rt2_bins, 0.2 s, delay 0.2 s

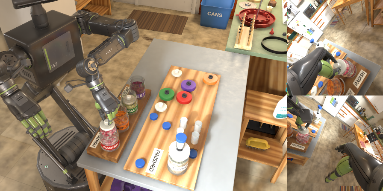R 359 -352 281, 0 0 -100, 100 0 0, 96, tips 15 -12 123, 21 106 124, 4 106 125, -13 107 122, -28 104 102. L 483 -141 180, 0 0 -100, -98 18 0, 8, tips 16 -30 124, 16 -61 126, 7 -45 63, -10 -43 56, -22 -42 51. Base. Camera 1018 -668 991, -42 61 -68, 83 56 0

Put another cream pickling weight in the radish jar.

0 128 128 128 128 128 128 0 128 128 128 128 128 128 128 128 128 128 128 128 128 128 128 131 128 118 129 127 128 255 128 128 128 128 128 128 128 128 128 128 128 128 128 128 128 128 128 128
